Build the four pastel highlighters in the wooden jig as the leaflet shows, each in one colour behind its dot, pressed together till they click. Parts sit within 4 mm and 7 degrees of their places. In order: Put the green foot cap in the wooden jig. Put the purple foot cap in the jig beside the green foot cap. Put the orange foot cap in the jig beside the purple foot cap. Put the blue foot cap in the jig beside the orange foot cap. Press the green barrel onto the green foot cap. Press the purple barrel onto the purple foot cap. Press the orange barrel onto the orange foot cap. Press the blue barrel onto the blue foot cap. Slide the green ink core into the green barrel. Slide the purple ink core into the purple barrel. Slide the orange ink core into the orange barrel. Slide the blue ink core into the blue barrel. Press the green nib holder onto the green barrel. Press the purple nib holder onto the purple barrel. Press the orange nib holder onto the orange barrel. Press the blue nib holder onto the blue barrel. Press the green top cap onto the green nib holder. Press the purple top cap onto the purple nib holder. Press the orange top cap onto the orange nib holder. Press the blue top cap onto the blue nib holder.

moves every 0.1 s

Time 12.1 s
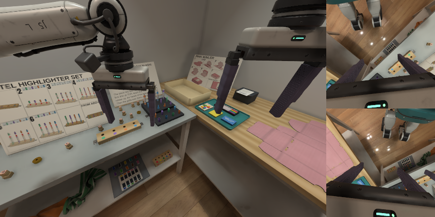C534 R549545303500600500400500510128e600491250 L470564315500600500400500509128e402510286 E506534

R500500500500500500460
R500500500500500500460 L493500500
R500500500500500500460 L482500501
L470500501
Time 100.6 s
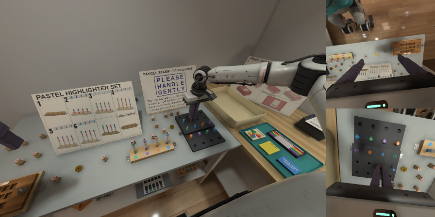C542 R538621357500600500405500469006e591532309 L397560273500600500406500467128e367519209 E481542

hold
R500493500
R500480500
R499466500
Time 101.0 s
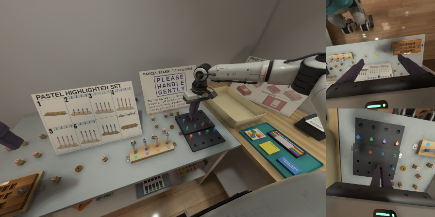C542 R537617357500600500405500469006e592531308 L397560273500600500406500467128e367519209 E481542

R497456498
R491454492e500481496
R480460484e495480498
R470470477e490483501
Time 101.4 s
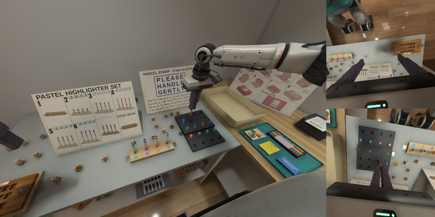C542 R533598353500600500405500469006e592523307 L397560273500600500406500467128e367519209 E481542

R464479472e485486504
R461485469e483488505
R460489468e481488505
R459492467
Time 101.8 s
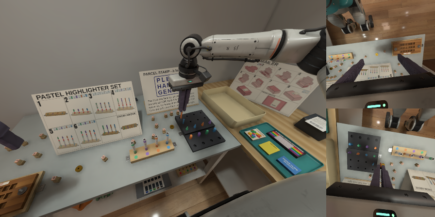C542 R516590340501600500405501469006e584517309 L397561273500600500406500467128e367519209 E481542

R459494467
R459496467
R460498468
R464501471e471493504
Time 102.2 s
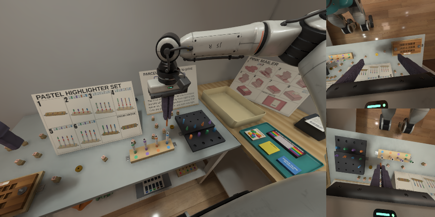C542 R498588325501600500405501469006e571514312 L397561273500600500406500467128e367519209 E481542

R469505475e474495503
R479508483e482498502
R489512492
R497511498
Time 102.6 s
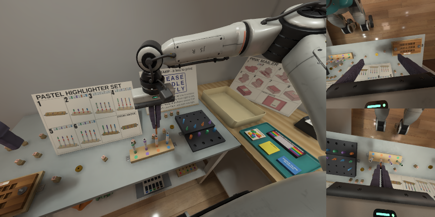C542 R488592317501600500405501469006e562513313 L397561273500600500406500467128e367519209 E481542

hold
hold
hold
R500502499
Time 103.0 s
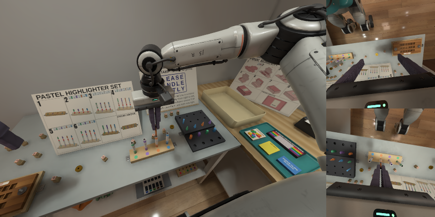C542 R488593317500600500405500469006e562513313 L397560273500600500406500467128e367519209 E481542

R500505499
R500508499
R500512500
R500517500
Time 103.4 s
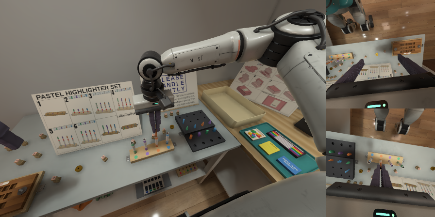C542 R488598317500600500405500469006e562515314 L397560273500600500406500467128e367519209 E481542

R500519500
R500519500
R500518500
R500514500
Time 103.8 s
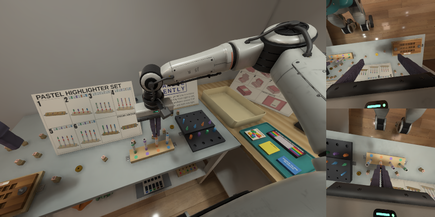C542 R488606317500600499405500469006e561519315 L397560273500600500406500467128e367519209 E481542

R500509500
R500504500
R500501500
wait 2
R500500500500500500520
hold
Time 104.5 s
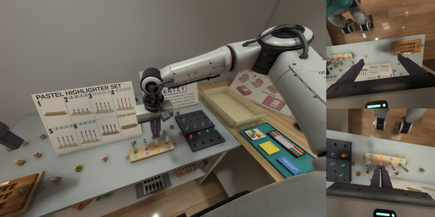C542 R488608317500600500405500469006e561520316 L397560273500600500406500467128e367519209 E481542

hold
hold
hold
hold
